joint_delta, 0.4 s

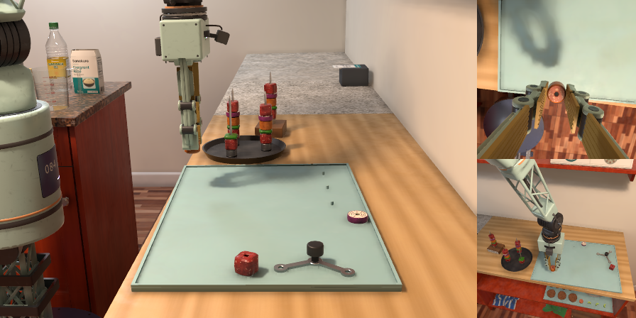R joints 27 28 125 -1 27 -24, 569 -273 1003, 0 -1 -100, -2 -100 1, 31. Torso joints 159. Base. Camera 744 -1412 1308, -7 95 -30, 100 6 -3

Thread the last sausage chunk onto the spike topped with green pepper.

R425450486513570562498
